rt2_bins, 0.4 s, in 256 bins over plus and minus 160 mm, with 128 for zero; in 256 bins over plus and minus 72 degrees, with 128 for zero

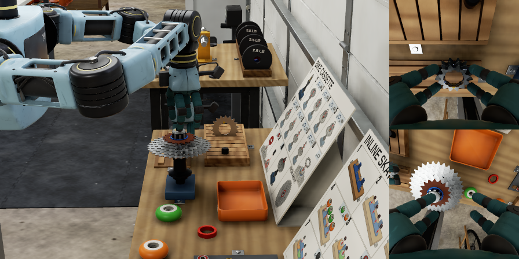R 457 -98 189, 0 -1 -100, 25 -97 1, 57, tips 18 -37 119, 19 37 119, -19 37 120, -19 -37 119. L 448 141 34, 0 0 -100, 0 -100 0, 46, tips 19 31 115, 19 -31 115, -19 -31 115, -19 31 115. Base. Camera 502 -1459 682, -1 94 -35, 100 1 -2

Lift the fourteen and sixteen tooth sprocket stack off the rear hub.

0 122 150 110 128 128 114 123 128 128 128 128 128 128 128 128 128 128 128 128 127 129 117 128 128 128 185 128 128 128 128 128 128 128 128 128 128 128 128 128 128 128
